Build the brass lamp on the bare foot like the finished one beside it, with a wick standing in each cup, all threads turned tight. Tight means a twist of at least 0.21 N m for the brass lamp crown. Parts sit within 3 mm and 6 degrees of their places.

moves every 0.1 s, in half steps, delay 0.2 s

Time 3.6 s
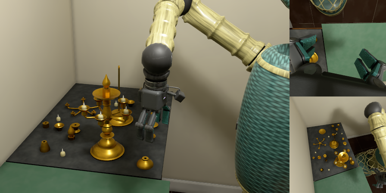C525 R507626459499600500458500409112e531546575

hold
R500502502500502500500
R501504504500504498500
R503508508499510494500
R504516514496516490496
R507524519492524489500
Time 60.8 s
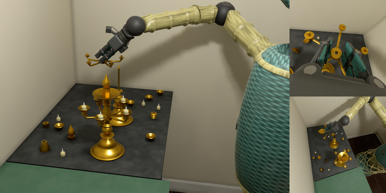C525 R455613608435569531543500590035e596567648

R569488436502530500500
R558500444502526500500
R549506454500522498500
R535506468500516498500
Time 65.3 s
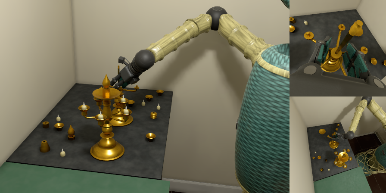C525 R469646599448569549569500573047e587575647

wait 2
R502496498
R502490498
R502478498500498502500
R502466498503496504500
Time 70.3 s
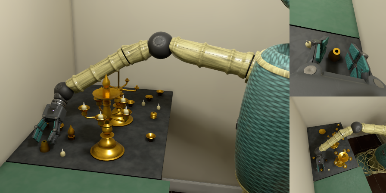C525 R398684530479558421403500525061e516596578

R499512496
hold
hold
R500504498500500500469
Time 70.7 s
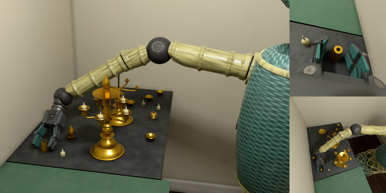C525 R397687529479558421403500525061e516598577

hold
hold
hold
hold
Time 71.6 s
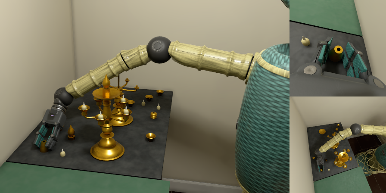C525 R398687529479558421403499526041e516597578

R522440521500520500500
R531428529500528500500
R539416538500536500500
R547406543500542498500
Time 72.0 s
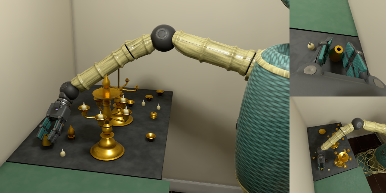C525 R402676532467558425408499540041e523580587

R559402549500546498500
R565404554500550500500
R572408559500554500500
R577414561500554498500
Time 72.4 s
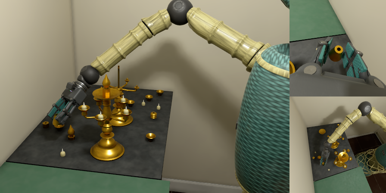C525 R414655543443558442428499570041e542554603

R581420562500554498500
R583428564502554498500
R588434567502554500500e607474562
R592438568500556500500e601476551
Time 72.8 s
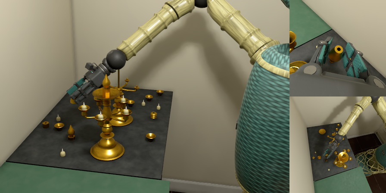C525 R432638557424558470463500593041e567542619

R596440568500556500500
R596444568500556500500
R596448566502554500500
R595454564502554498500
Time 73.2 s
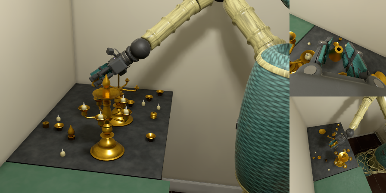C525 R451626571418558499499500600041e584538627

R588460559502550498500
R577466552502544500500
R562472543500536500500
R548478533500530500500
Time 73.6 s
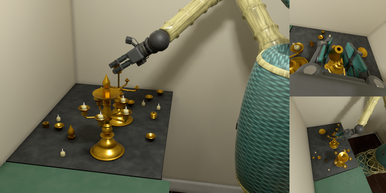C525 R474616586425558533540500592041e604529629

R532486523502520498500
R516490514502512498500
R505494507500508500500
hold
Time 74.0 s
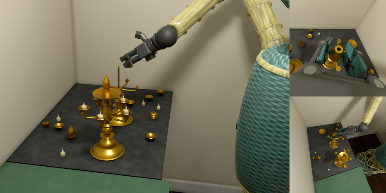C525 R482612591432558544554499584041e609526628

hold
hold
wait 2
R494500503
R487500506
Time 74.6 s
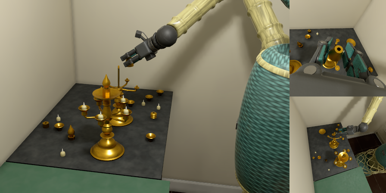C525 R482612592432558545555500583041e609525628

R474500514
R464500518
R459502521
R461504522
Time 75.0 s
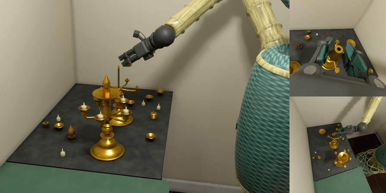C525 R478612594432558545555500583041e606526628

R471504519e483504497
R480506511
R490506504
R496508501
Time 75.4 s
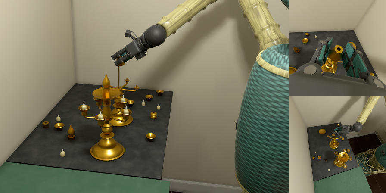C525 R470614599432558545555500583041e601527627

R500508500
R500508500
R500508498
R498506498
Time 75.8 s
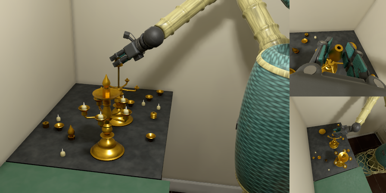C525 R469616599432558545555500583041e601528627

hold
hold
hold
R498506500
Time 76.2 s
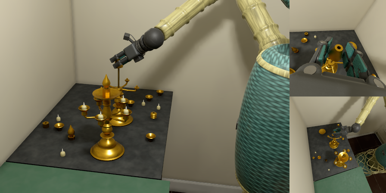C525 R469617599432558545555500583041e600529627

R498512500
R498524498
R498534498
R498546500
R500554498
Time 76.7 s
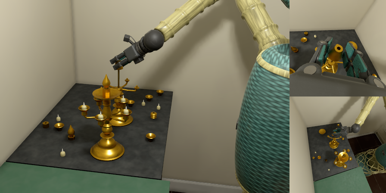C525 R469621599432558545555500583041e598531628

R500562498
R500562498
R500554498
R502544498
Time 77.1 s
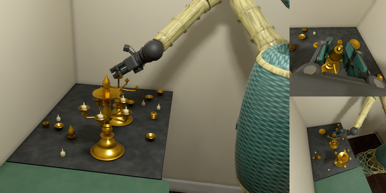C525 R469633599432558545555500583040e591538631

R502532498
R500520500500500500515
R500510498
hold
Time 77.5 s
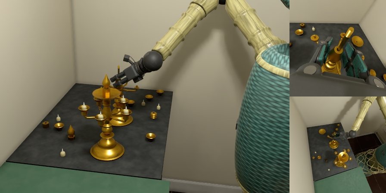C525 R469643599432558545555500583041e588542632

hold
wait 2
R504496497
R507494495
R515488492500498500500
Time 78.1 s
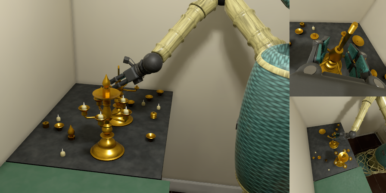C525 R469643599432558545555500583056e588542632

R524486488500494500500
R537484488500488498500
R547482490500482498500
R560486493497472496500
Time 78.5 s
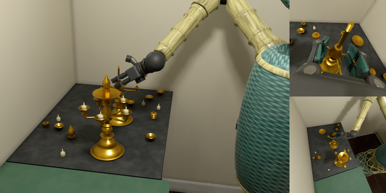C525 R473641597431558543553500585056e594541634

R570494495497464494500e615508538
R577508502497456494500e632520542
R579524510497448492497
R576542516497442492497
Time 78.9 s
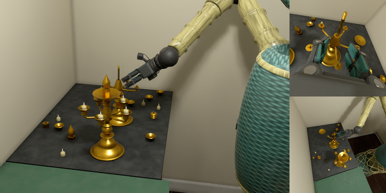C525 R487639596425561526532499595055e618543642

R571560523499440492500
R566576530499440492500
R558586533499442492500
R550586533501448494500
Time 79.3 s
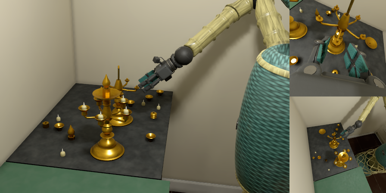C525 R503650600424565492489499599052e639547646

R540580532503456493500
R531570528501464494500
R523556519501472496500
R514536512502482498500
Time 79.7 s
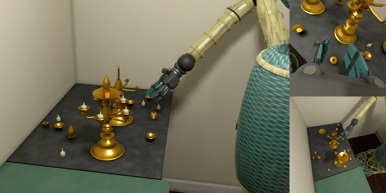C525 R514668607435568466453500588053e632543644

R509520507502488498500e484504503
R505510503e492502501
hold
hold
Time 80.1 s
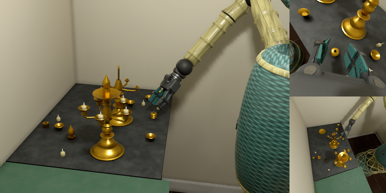C525 R517675610441569458442500581052e629545645

hold
R497502496500498500500
R493506495
R491514493500496500500
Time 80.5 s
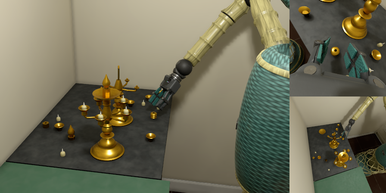C525 R516675610442569458442500581052e628545645

R489520492500494500500
R488530490
R488536490500496500500
R491534493
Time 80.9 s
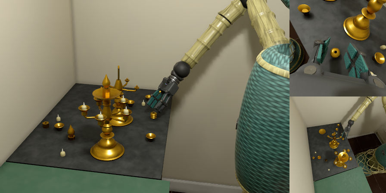C525 R514680608443570456439500579052e624549647

R493528495
R497518496
R499510496
R498504498
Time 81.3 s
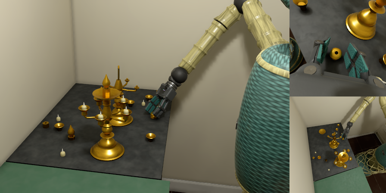C525 R513687607444570455438500578053e621555649

hold
hold
R502500498500500500468
hold
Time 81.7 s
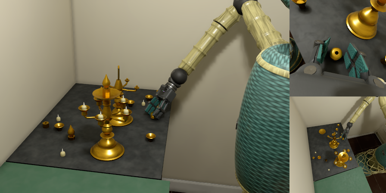C525 R512687607444569455438500578053e621556649

hold
R500498500
hold
hold
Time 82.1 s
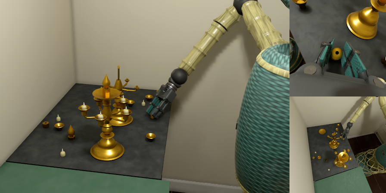C525 R512687607444569455438500578031e621556650

hold
R500494498
R500486498500502500500
R498472498500506500500
R493458497502512500500
R491440493502518500500
